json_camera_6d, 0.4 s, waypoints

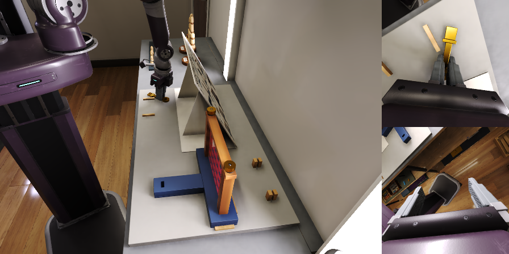R -469 71 351, 42 64 64, -27 76 -59, 94. L -135 -138 1048, -15 70 70, 49 -56 67, 11. Base. Camera 602, 1 -77 -64
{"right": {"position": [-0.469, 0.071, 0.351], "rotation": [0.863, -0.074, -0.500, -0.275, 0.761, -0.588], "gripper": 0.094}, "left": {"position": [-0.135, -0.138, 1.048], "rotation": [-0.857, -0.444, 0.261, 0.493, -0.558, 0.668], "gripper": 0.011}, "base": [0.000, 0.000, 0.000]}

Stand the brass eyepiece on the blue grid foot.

{"right": {"position": [-0.469, 0.071, 0.351], "rotation": [0.863, -0.075, -0.500, -0.275, 0.761, -0.588], "gripper": 0.094}, "left": {"position": [-0.135, -0.152, 1.029], "rotation": [-0.857, -0.447, 0.258, 0.492, -0.555, 0.671], "gripper": 0.000}, "base": [0.000, 0.000, -0.001]}
